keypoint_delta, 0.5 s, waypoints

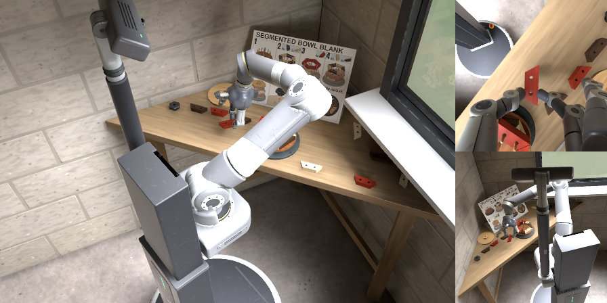R -47 1267 1287, -23 97 -1, -22 -4 98, 20, tips 0 -23 175, 30 103 173, 0 21 177, -30 101 174. Base. Camera 1355, -4 75 66, 100 6 0

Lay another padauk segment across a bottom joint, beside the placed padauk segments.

R536481493523499488502501443t500527488i500491503m500460479r500493503
